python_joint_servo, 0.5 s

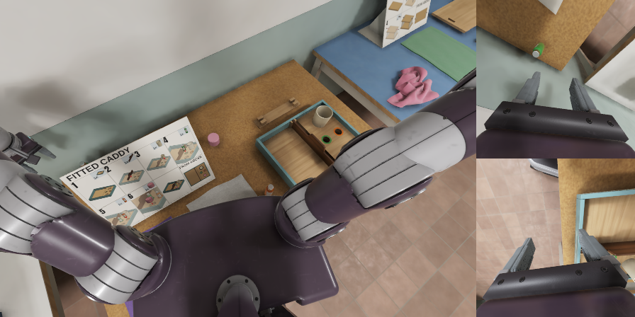R joints 79 19 29 132 -19 0 5, 104 -416 179, 0 -1 -100, 91 42 0, 87. L joints 41 47 14 70 1 40 -1, 463 537 219, 12 9 -99, -65 76 -1, 59. Torso joints 817. Base. Camera 2 -15 872, 43 -11 -90, -25 -97 0
right.servo_j([1.381, 0.328, 0.500, 2.302, -0.331, 0.003, 0.083])
right.gripper.move(0.087)
left.servo_j([0.717, 0.824, 0.249, 1.218, 0.012, 0.702, -0.023])
left.gripper.move(0.059)
torso.move(0.817)
base.move(0.000, 0.000, 0.000)

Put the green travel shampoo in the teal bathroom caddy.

right.servo_j([1.380, 0.326, 0.502, 2.302, -0.330, 0.003, 0.083])
left.servo_j([0.698, 0.890, 0.240, 1.162, 0.009, 0.702, -0.011])
